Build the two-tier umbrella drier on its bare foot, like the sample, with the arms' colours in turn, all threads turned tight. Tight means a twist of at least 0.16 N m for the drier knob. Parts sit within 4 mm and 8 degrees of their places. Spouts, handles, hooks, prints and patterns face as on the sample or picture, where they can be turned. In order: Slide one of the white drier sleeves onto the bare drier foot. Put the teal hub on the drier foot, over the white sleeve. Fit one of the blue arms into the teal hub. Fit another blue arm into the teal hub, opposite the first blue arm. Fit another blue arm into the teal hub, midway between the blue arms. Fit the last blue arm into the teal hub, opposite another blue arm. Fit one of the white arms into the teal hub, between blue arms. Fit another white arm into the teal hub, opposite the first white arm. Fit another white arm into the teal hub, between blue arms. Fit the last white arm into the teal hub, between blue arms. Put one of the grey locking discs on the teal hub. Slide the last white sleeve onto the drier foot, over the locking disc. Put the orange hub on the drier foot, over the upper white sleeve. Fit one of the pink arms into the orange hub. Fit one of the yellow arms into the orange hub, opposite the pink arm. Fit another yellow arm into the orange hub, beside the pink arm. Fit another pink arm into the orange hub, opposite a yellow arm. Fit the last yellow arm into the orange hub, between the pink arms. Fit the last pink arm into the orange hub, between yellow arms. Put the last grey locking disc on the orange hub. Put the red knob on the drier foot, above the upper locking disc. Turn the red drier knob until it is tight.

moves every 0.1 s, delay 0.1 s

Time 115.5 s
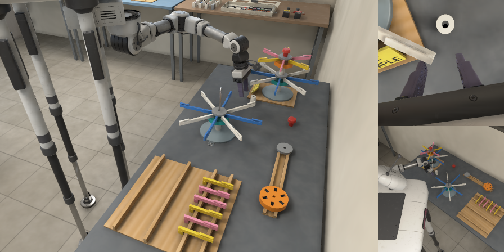C538 R565673535519598489449501414048e489611604

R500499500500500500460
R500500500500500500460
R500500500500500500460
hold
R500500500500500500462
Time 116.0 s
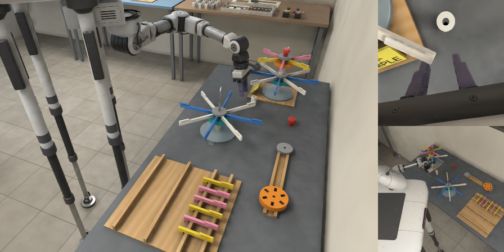C538 R565673535519598489449501414031e488611604

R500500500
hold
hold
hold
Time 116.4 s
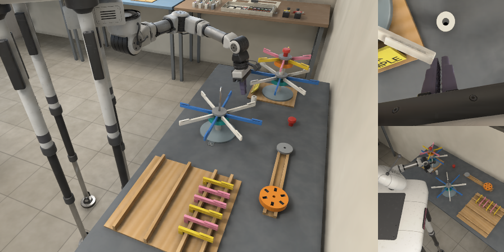C538 R565673535519598489449501414000e488611604

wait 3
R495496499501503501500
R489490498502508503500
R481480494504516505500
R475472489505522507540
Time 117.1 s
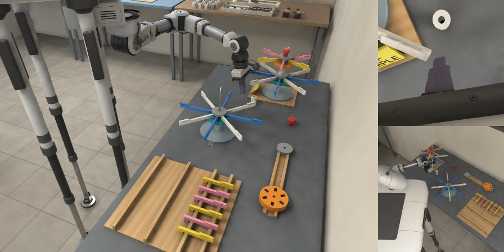C538 R563672535517598490446501416000e488609604

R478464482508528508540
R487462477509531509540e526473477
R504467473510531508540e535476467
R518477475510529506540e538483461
